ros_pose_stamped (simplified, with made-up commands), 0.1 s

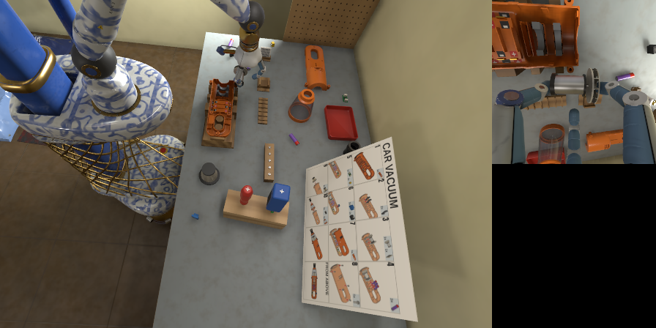R 499 134 886, 3 13 -99, 50 86 13, 60, tips 0 -43 146, 36 24 146, -24 14 144. Base. Camera 471 -567 1582, 6 44 -90, 100 5 8
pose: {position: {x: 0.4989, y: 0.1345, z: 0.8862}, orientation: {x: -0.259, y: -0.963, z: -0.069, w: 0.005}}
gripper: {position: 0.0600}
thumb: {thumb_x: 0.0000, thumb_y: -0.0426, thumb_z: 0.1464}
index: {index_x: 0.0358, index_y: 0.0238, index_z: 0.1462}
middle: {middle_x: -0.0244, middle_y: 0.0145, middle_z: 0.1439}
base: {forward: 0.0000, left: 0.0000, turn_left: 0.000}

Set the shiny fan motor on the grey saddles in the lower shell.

pose: {position: {x: 0.4530, y: 0.1057, z: 0.8959}, orientation: {x: -0.260, y: -0.961, z: -0.093, w: 0.019}}
gripper: {position: 0.0309}
thumb: {thumb_x: 0.0000, thumb_y: -0.0284, thumb_z: 0.1440}
index: {index_x: 0.0218, index_y: 0.0078, index_z: 0.1423}
middle: {middle_x: -0.0201, middle_y: 0.0115, middle_z: 0.1428}
base: {forward: 0.0000, left: 0.0001, turn_left: 0.000}
